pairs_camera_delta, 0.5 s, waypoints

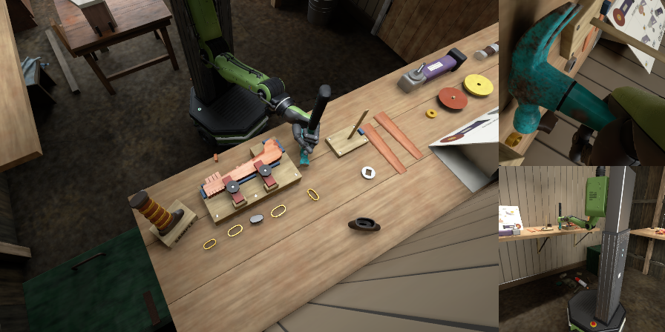R 170 -41 795, 1 96 -27, 100 1 5, 0, tips 12 57 116, 22 45 118, 6 42 65, -10 40 60. Base. Camera 1623, -1 -43 -90

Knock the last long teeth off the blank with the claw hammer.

position x=-1 y=+8 z=+17 rotation rx=-1.3 ry=-1.4 rz=-0.1 grip=+1 thumb thumb_x=+1 thumb_y=-11 thumb_z=+4 index index_x=-4 index_y=+18 index_z=+8 middle middle_x=+0 middle_y=+2 middle_z=+0 ring ring_x=+0 ring_y=+1 ring_z=-2 | base forward=+0 left=+0 turn_left=+0.0
